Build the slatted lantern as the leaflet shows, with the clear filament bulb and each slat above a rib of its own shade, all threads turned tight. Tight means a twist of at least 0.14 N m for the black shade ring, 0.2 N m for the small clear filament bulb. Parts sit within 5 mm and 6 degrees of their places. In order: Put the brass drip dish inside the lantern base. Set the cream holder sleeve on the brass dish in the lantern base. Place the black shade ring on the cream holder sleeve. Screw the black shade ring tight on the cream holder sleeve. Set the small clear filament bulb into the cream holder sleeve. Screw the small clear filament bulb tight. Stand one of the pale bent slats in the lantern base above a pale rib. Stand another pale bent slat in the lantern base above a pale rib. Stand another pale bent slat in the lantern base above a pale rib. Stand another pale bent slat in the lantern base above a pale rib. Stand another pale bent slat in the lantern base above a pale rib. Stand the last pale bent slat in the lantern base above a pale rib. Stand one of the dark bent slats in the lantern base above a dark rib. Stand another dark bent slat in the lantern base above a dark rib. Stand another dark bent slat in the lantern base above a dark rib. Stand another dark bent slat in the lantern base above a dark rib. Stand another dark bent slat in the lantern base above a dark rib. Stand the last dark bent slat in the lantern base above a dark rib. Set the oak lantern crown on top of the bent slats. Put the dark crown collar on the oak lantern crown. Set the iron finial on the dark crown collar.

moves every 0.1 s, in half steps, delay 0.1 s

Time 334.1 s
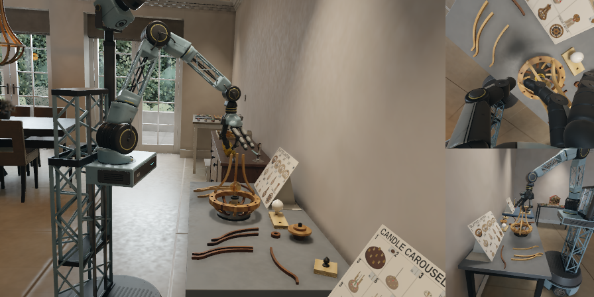C512 R511592707504600504580499440015t500480676i530622659m500518678r470625657e416461669

R483540537500426500500
R483542537500426500500
R483544537500426500500
R485546534498426500500
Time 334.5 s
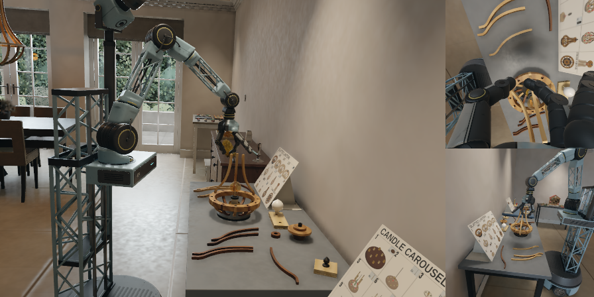C512 R507600715501600504600499491015t500480676i530622659m500518678r470625657e422463671

R483548535498424500500e527518519
R483548535500424500500e527520519
R485550534500426500500
R485554530498426498500
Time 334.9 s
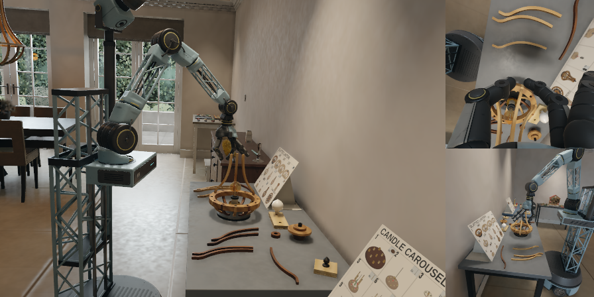C512 R504611723499600503589500545015t500480676i530622659m500518678r470625657e428467675

R485556530498426498500
R483558531500426500500
R487560532500426500500
R487564530500426498500
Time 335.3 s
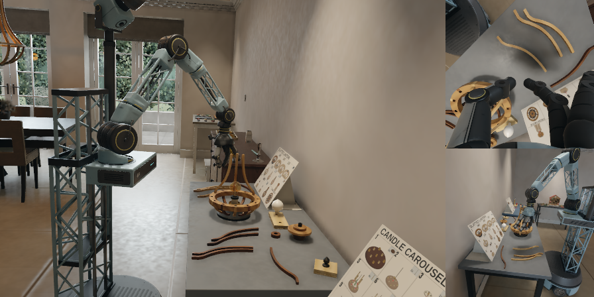C512 R501623729498600501553500585015t500480676i530622659m500518678r470625657e435472678

R485566530500426498500
R485568528500426498500
R487574528500426498500
R487578526502430498500e541542527
